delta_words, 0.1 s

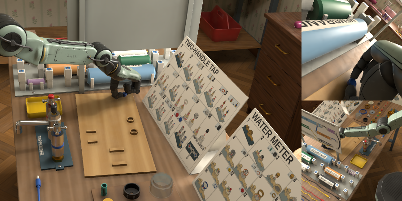R -16 921 1413, 4 100 3, 79 -5 62, 5, tips 22 37 128, 24 71 130, 8 52 85, -13 48 75. Base. Camera 929, 5 55 83, 100 -9 0

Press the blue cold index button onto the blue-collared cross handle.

R up 2 close 3t500502499i500498499m500500497r500501497 B500500500
